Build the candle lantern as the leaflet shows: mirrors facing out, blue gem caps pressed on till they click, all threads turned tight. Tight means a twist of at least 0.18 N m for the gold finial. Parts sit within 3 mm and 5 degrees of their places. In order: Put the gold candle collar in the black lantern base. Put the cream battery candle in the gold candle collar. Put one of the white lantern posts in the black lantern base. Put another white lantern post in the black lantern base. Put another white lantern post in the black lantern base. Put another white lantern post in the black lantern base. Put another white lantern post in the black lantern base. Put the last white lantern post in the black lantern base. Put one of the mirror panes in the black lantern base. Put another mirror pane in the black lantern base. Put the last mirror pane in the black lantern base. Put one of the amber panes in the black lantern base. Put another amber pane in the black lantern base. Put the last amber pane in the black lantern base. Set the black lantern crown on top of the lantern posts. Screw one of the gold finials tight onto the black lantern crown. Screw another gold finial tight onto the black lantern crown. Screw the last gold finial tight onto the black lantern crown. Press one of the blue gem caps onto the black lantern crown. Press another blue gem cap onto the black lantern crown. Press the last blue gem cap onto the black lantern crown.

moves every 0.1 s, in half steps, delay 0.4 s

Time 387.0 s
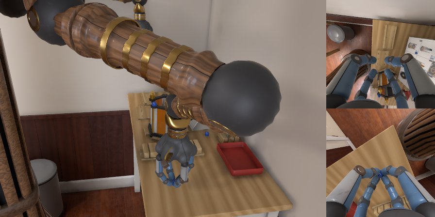C526 R510655437500600500457500590014t500483678i517500678m500516679r483500678e529542346 L466600615500600500548500588039t500529679i529500679m500471679r471500678e362518616

R512450609e538498608
R510452610e533494605
R509452608502502499500e526490609
R511452607
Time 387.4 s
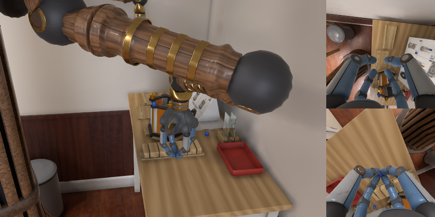C526 R513644461500600500458500591014t500483678i517500678m500516679r483500678e541542369 L466600615500600500548500588039t500529679i529500679m500471679r471500678e362518616

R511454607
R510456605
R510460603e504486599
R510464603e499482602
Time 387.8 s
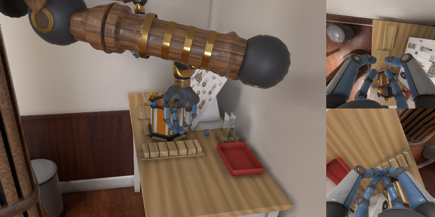C526 R515633486500600500459500591014t500483678i517500678m500516679r483500678e547539392 L466600615500600500548500588039t500529679i529500679m500471679r471500678e362518616

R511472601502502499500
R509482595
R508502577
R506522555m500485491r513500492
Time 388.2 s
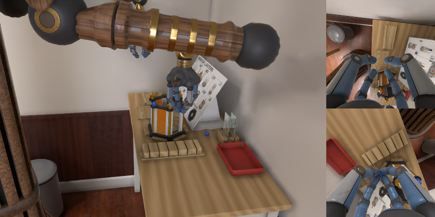C526 R518624510500600499459500591014t500483678i517500678m500516679r483500678e548536415 L466600615500600500548500588039t500529679i529500679m500471679r471500678e362518616

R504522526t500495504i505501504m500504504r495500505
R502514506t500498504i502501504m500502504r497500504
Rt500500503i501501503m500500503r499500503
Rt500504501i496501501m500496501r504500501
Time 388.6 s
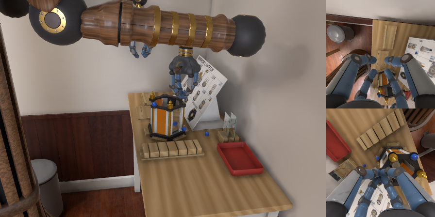C526 R520622530500600499460501592002t500488675i510499675m500510675r490500675e546537431 L466600616500600500548500588039t500529679i529500679m500471679r471500678e362518616

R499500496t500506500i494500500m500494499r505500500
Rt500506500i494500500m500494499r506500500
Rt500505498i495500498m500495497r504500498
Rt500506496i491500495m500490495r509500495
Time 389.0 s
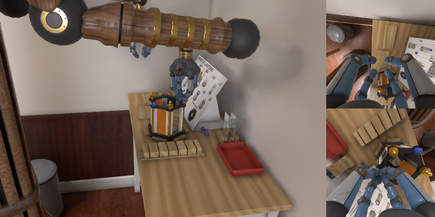C526 R521625533500600500460500592006t500486679i513500679m500512680r487500679e546539432 L466600615500600500548500587039t500529679i529500679m500471679r471500678e362518616

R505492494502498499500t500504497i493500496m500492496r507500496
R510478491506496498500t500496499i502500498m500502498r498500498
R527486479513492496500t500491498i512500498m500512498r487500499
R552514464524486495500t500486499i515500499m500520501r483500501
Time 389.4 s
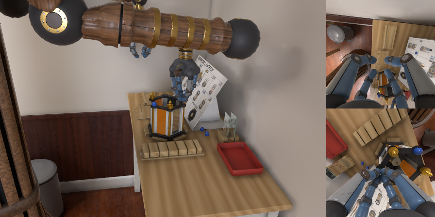C526 R521625533500600500460500592003t500489681i512500681m500511681r488500681e546539432 L466600616500600500548500588039t500529679i529500679m500471679r471500678e362518616

R572544454531480493500t500488500i513500500m500514500r487500500e507538383
R578564454535478490500e497550378
R573576466532480488500m500501499e487564393
R563584481528482488500e481568422
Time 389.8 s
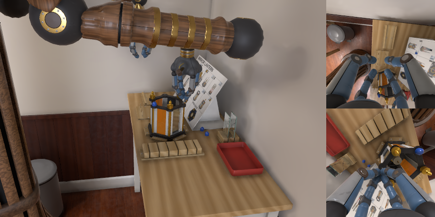C526 R525623530502600508455494589013t500483678i516500678m500516678r483500678e547540420 L466600616501600500548500588039t500529679i529500679m500471679r471500678e362518616

R551590495522486489500e478570454
R538590508517490493500e478566483
R528586517513494494500e481558508
R519576522e485550525
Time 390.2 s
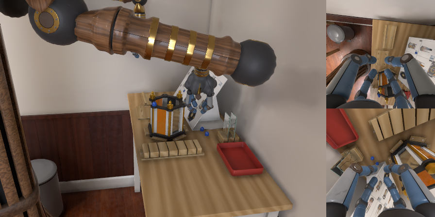C526 R542638523506595531441479578034t500474679i526500679m500527679r473500679e545552398 L466600615500600500548500588039t500529679i529500679m500471679r471500678e362518616

R510558518503500497500e490536528
R501530512
R499510504
hold
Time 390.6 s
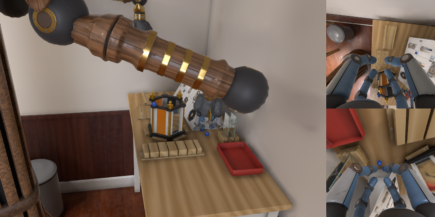C526 R551657526508590542434473571034t500474679i527500679m500527679r473500679e541564397 L466600615500600500548500588039t500529679i529500679m500471679r471500678e362518616

hold
hold
hold
hold
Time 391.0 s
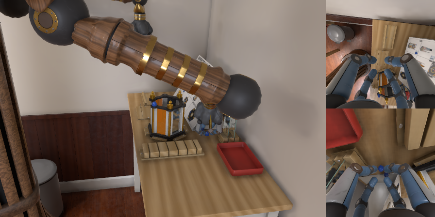C526 R552664528509590542434473570034t500474679i527500679m500527679r473500679e541567399 L466600615500600500548500588039t500529679i529500679m500471679r471500678e362518616

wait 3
R499512504
R501524510502500499500
R500526513
R501522510
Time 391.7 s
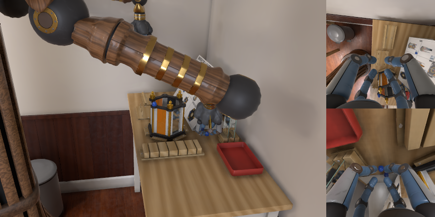C526 R552664529509590543434473570034t500474679i527500679m500527679r473500679e541567399 L466600615500600500548500588039t500529679i529500679m500471679r471500678e362518616

R499512504
Rt500498501
Rt500497501i503500501
Ri504500502
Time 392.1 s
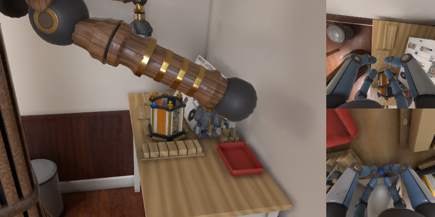C526 R552669531509590543434473570032t500475678i525500678m500527679r473500679e539570402 L466600615500600500548500588039t500529679i529500679m500471679r471500678e362518616

Rt500496502
R500508500i505499502
R500510500501500502500i505499503
Rt500495503i506499503
Rt500494503
Ri507498503
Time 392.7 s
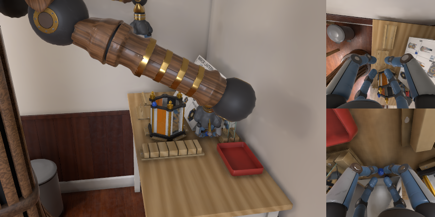C526 R552669531510590543434473570032t500476678i524501677m500527679r473500679e539570403 L466600615500600500548500588039t500529679i529500679m500471679r471500678e362518616

Rt500493503
Rt500498503i502499503m500497500r502500500
R498512501t500502502i498499502m500495500r505500500
Rt500503501m500495500
Rt500504501i496499501m500494500r505500500
Rt500503501i497499501m500494500r505500500
Ri498499501m500494499r505500500
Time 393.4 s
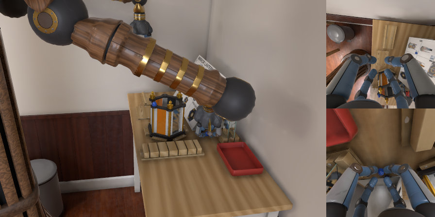C526 R552669531509590543434473570030t500476678i524501678m500526679r474500679e539570403 L466600615500600500548500588039t500529679i529500679m500471679r471500678e362518616

Rt500502502i498499502m500494500r505500500
Rt500497502i500499502m500499500r505500500
Ri503499501m500499499r506500500
Rt500502499i497499498m500492496r506500497
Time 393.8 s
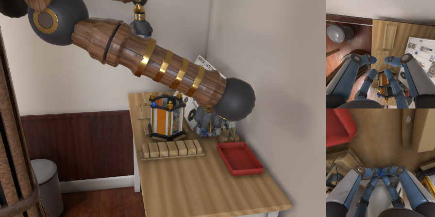C526 R552670532509590543434473570015t500485677i516501678m500519679r480500679e539570403 L466600615500600500548500588039t500529679i529500679m500471679r471500678e362518616

R497504497t500504498i494499497m500489495r508500495
R495486489
R492462479m500491495
R487430470498506501500i494500497m500492496r506501496e512464471
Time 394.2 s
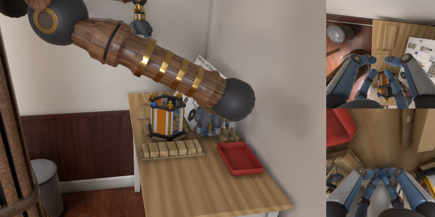C526 R552669532509590543434473570014t500485678i515501678m500519680r483500680e539570403 L466600615500600500548500588039t500529679i529500679m500471679r471500678e362518616

R477408465498510501500e516454468
R467396472498518501500e513458475
R456396484497526503500e511466495
R445398498495536504500
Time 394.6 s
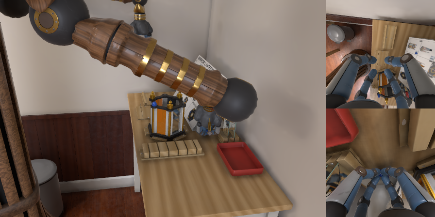C526 R551664529509590543435473571011t500486678i515500678m500516679r484499679e541566398 L466600616500600500548500588039t500529679i529500679m500471679r471500678e362518616

R434400509494546502500r505500498
R425406522496556501500t500504498i494501496
R420414532499560498500m500493496e505496607
R424434531501556496500e498500613
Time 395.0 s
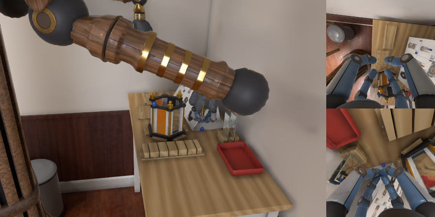C526 R544641524515591539448474581011t500486678i515500678m500516679r484499678e543559395 L466600615500600500548500588039t500529679i529500679m500471679r471500678e362518616

R437460525503548495500e490510601
R457504517503532497500i496499499m500494497r506501497
R476536509501518498500t500502499i496499498m500494497r505500497
R490536501t500498502i504499503m500501502r499500502
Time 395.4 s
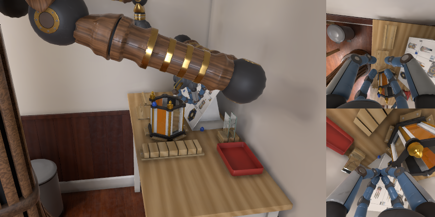C526 R528622529530591529486474596011t500486678i514501677m500516679r484499679e544558414 L466600615500600500548500588039t500529679i529500679m500471679r471500678e362518616

R497518497t500501502i500500503m500499502r501500502
R499506496m500498502
Rt500505500i496500500m500495500r505500500
Rt500506499i494500499m500494499r506500499
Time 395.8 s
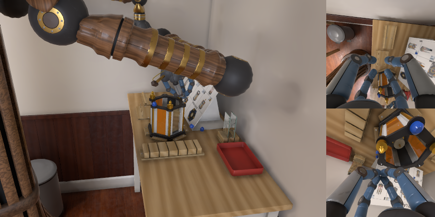C526 R520624532537590523506473596004t500488677i511500676m500512677r488500677e541564423 L466600615500600500548500588039t500529679i529500679m500471679r471500678e362518616

Rt500506499i493500499m500494499r507500499
Rt500504498i494500497m500494497r506500497
Rt500506497i492500496m500491496r509500496
Rt500507496i491500495m500490495r509500495
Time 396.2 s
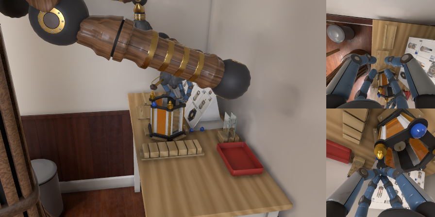C526 R520626532538590523506473596004t500488680i512500680m500512680r487500680e541564423 L466600615500600500548500588039t500529679i529500679m500471679r471500678e362518616

Rt500507497
hold
hold
Rt500506497i492500496r508501496
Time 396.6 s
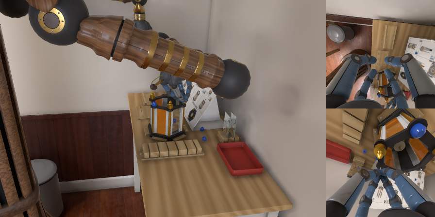C526 R520626532537590523506473596002t500489680i511500680m500511681r488500681e541564423 L466600615500600500548500588039t500529679i529500679m500471679r471500678e362518616

hold
hold
Rm500491496
R499498496t500505497i493500496
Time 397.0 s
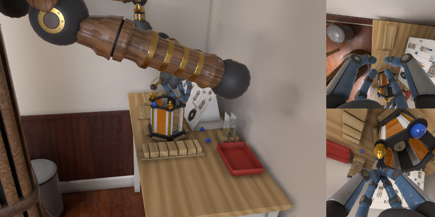C526 R520626532538590523506473596001t500490680i511500680m500511681r488500681e541564423 L466600615500600500548500588039t500529679i529500679m500471679r471500678e362518616

R493482492t500502497i496500496m501495496r504500496
R487462485498496501500t500494498i505501498m501505497r495500498
R497458476490488503500t500490499i513501500m501513499r487500500
R514464469483476505500t500486501i513501500m501514500r488501500
R542496465474462510500t500491500i509500500m500510500r491500500
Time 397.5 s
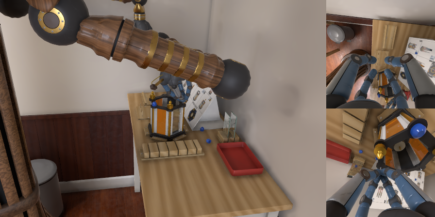C526 R520625532537590523506473596002t500490680i511500680m500511681r488500681e541564423 L466600615500600500548500588039t500529679i529500679m500471679r471500678e362518616

R569532465467450514500
R583560469467446516500
R586574474472446517500e506482486
R579580477475452516500i500499500r501500500
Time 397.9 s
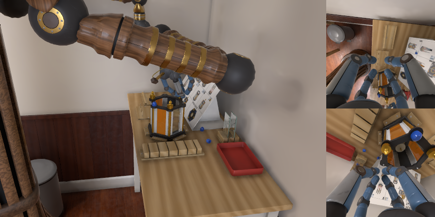C526 R521618527532593519492482598024t500478679i522501679m501522679r478500679e544556418 L466600615500600500548500588039t500529679i529500679m500471679r471500678e362518616

R568582478479458514500
R555586482485464513500
R544588485491472511500e490528515
R530584487496482507500
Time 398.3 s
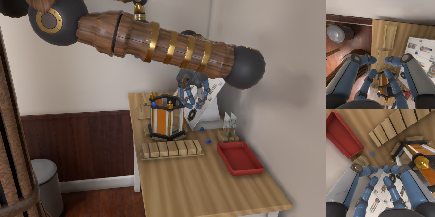C526 R539632520515599505454502589029t500476678i524501679m500524679r476500679e546552414 L466600615500600500548500588039t500529679i529500679m500471679r471500678e362518616

R518576490497490503500
R507554494
R501524496501498498500
R499506496
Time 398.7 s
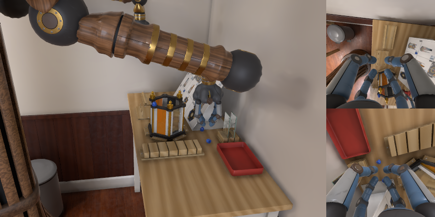C526 R550652517504600497433505574029t500476678i524500679m500524679r477500679e544558417 L466600615500600500548500588039t500529679i529500679m500471679r471500678e362518616

R499502498
hold
hold
Rt500504500i501500500r499500500
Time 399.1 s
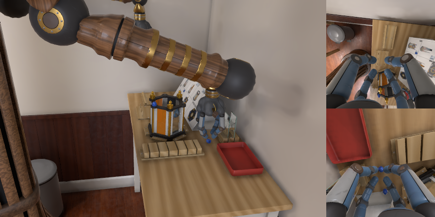C526 R552662515503600496431505572029t500476678i524500679m500524679r477500679e542562418 L466600615500600500548500588039t500529679i529500679m500471679r471500678e362518616

Rt500511498
Rt500519491
Rt500523484r499500500
Rt500522483
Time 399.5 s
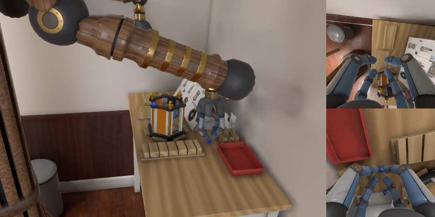C526 R552663516504600496431505572028t500477679i524500679m500524679r477500679e542562418 L466600615500600500548500588039t500529679i529500679m500471679r471500678e362518616

Rt500519482
Rt500516485
Rt500514486
Rt500513483
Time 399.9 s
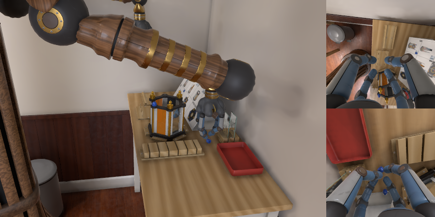C526 R552662516504600496431505572003t500502664i525500679m500524679r475500679e542562418 L466600615500600500548500588039t500529679i529500679m500471679r471500678e362518616

Rt500513483
Rt500512484
Rt500508488
Rt500504492
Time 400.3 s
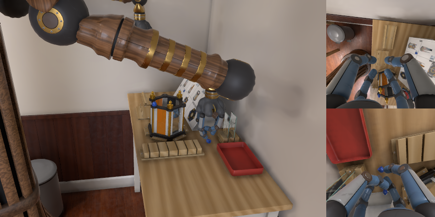C526 R552662516504600496431505572000t500521645i525500679m500524679r475500679e542562418 L466600615500600500548500588039t500529679i529500679m500471679r471500678e362518616

Rt500501495
R499498496t500500496
Rt500500496
Rt500501496
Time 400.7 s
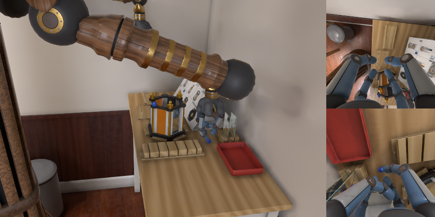C526 R552662516504600496431505572000t500533627i525500679m500524679r475500679e542562418 L466600615500600500548500588039t500529679i529500679m500471679r471500678e362518616

hold
Rt500500499
hold
R499506498
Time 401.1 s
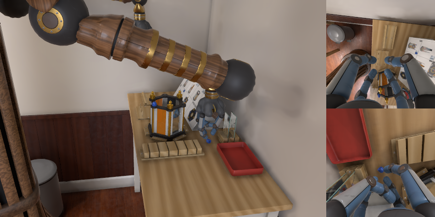C526 R552662515504600496431505572000t500534622i525500679m500524679r475500679e542562417 L466600615500600500548500588039t500529679i529500679m500471679r471500678e362518616

R499522496500498500500t500500501
R499530496
R501526496t500500499
R499520496t500499499e497504511
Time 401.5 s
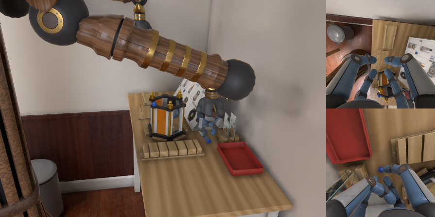C526 R552663516504600496431505572000t500534621i525500679m500524679r475500679e542563418 L466600615500600500548500588039t500529679i529500679m500471679r471500678e362518616

R499514498e497504511
R499506498t500500499
R499504496t500500498
Rt500501499m500501501
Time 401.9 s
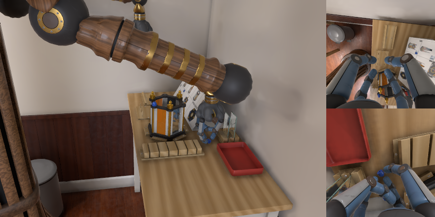C526 R552669515504600496430505571000t500534621i525500679m500524679r475500679e541565419 L466600615500600500548500588039t500529679i529500679m500471679r471500678e362518616

Rt500501501m500502501
hold
hold
Rt500499500
Rt500499500i498500500r502500500
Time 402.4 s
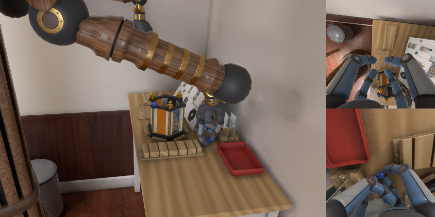C526 R552670515504600496430505571000t500534619i525500679m500524678r475500679e541566419 L466600615500600500548500588039t500529679i529500679m500471679r471500678e362518616

hold
Rt500500499i498500500r502500500
Ri498500500r502500500
Ri498500500r502500500
Rt500500501i498500500r502500500
Ri498500500r502500500
Ri498500500r502500500
Rt500500499i498500500r502500500
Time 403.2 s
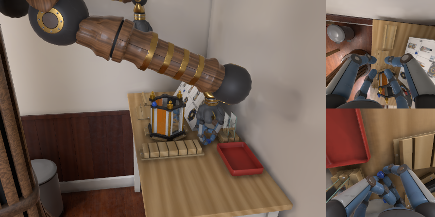C526 R552670515504600497430505571000t500534620i523500679m500524678r478500679e541566419 L466600615500600500548500588039t500529679i529500679m500471679r471500678e362518616

Ri498500500r502500500
Ri498500500r502501500
Rt500500499i498500500r502501500
Ri498500500r502501500
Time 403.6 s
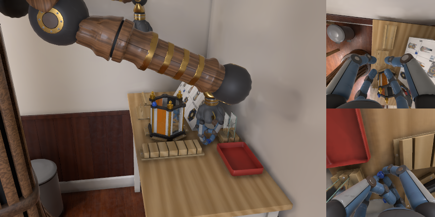C526 R552670515504600497430505571000t500534621i520500679m500524678r480500679e541566419 L466600615500600500548500588039t500529679i529500679m500471679r471500678e362518616

Ri498500500r502500500
Rt500500502
Ri498499500r502499500
hold
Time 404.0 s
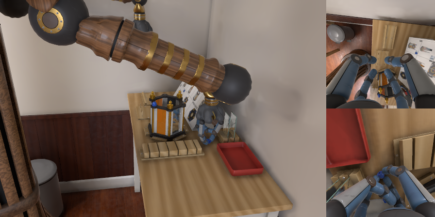C526 R552670515504600497430505571000t500534619i519500679m500524678r481500679e541566419 L466600615500600500548500588039t500529679i529500679m500471679r471500678e362518616

Rt500500499
Rm500501501
hold
hold
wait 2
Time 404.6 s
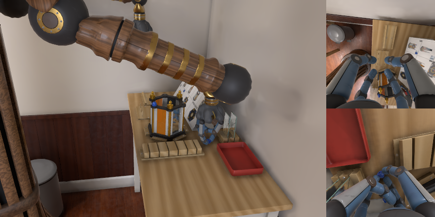C526 R552670515504600496430505571000t500534620i519500680m500525679r482500680e541566419 L466600615500600500548500588039t500529679i529500679m500471679r471500678e362518616

Rt500500501
Rt500500502m500502501
hold
Rt500500499r502499500
R499498498
R499490496
R499484496t500500499
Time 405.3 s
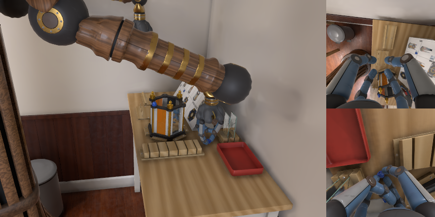C526 R552670515504600497430505571000t500534621i519500680m500525679r482500680e541566419 L466600615500600500548500588039t500529679i529500679m500471679r471500678e362518616

R499484498
R499488498
Rt500500501
Rt500500502r503499499
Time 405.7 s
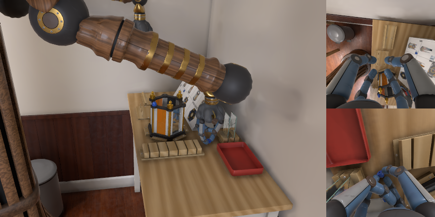C526 R552668515504600496430505571000t500534619i519499680m500527680r482499681e541565418 L466600615500600500548500588039t500529679i529500679m500471679r471500678e362518616

hold
hold
hold
R499484498
